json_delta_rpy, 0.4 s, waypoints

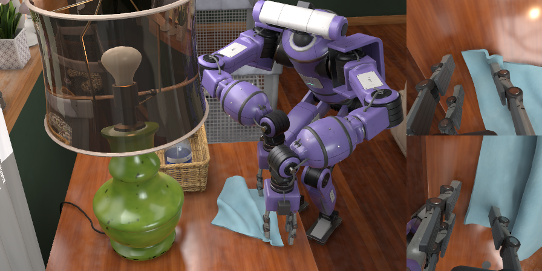R 610 171 659, 0 0 -100, 66 -75 0, 50. L 752 298 659, 0 0 -100, 66 -75 0, 50. Camera 1663 843 1652, -63 -57 -54, -66 75 -2

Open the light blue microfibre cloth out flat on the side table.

{"right": {"position": {"x": -0.7, "y": -0.1, "z": -2.1}}, "left": {"position": {"x": 0.2, "y": 0.0, "z": -2.3}, "rotation": {"roll": 0.0, "pitch": -0.1, "yaw": 0.0}}}
